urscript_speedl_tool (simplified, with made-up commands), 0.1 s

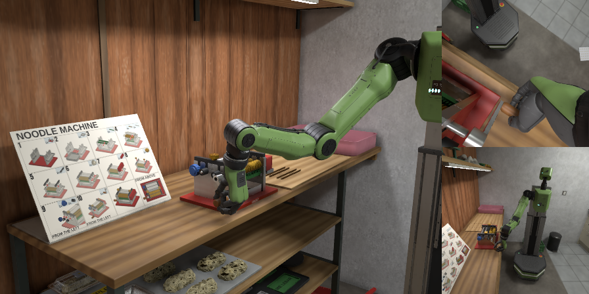R 0 414 1147, -57 64 51, 50 77 -40, 16, tips 14 31 124, 24 62 125, 5 61 125, -10 43 56. Base. Camera 469, 0 22 98, 100 0 0

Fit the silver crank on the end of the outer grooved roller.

speedl(in_tool([0.037, 0.000, 0.009, 0.04, -0.01, -0.06]), a=5)
rq_move(253)
set_thumb([0.000, 0.000, 0.000])
set_index([0.000, 0.000, 0.000])
set_middle([0.000, 0.000, 0.000])
set_ring([0.000, 0.000, 0.000])
set_base([0.000, 0.000, 0.00])
